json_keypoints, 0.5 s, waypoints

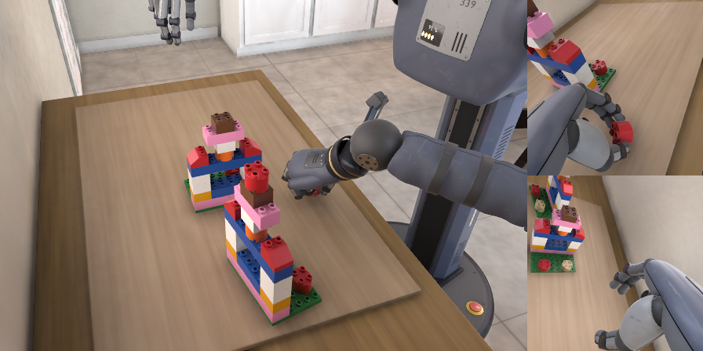R 517 -315 254, 0 0 -100, 81 59 0, 60, tips 15 9 124, 24 84 125, 7 84 126, -9 40 66, -21 39 60. L 440 7 44, -32 -20 -92, -54 84 0, 24, tips 14 -27 124, 25 -66 125, 7 -66 125, -10 -40 59, -21 -40 54. Base. Camera 902 474 576, -47 -63 -62, -81 59 1
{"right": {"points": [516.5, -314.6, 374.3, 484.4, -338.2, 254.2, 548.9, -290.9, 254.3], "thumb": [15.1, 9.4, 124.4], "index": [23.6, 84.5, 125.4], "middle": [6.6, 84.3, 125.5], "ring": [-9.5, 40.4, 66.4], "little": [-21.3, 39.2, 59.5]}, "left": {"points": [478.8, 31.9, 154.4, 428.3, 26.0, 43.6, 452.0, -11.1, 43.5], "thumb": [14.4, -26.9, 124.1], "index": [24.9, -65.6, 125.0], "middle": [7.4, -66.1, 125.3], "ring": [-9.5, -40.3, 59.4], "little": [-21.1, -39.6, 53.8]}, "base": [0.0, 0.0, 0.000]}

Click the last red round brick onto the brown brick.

{"right": {"points": [516.3, -314.0, 374.4, 484.4, -337.8, 254.5, 548.3, -290.7, 254.4], "thumb": [15.4, 9.4, 124.2], "index": [23.6, 84.6, 125.3], "middle": [6.4, 83.9, 125.4], "ring": [-9.5, 40.4, 66.5], "little": [-21.2, 39.2, 59.5]}, "left": {"points": [442.8, 8.8, 163.6, 431.6, 20.0, 43.8, 447.6, -4.8, 43.6], "thumb": [20.3, -62.9, 108.1], "index": [21.3, -46.2, 118.1], "middle": [5.7, -46.8, 117.0], "ring": [-10.5, -42.1, 55.9], "little": [-21.0, -40.4, 52.5]}}
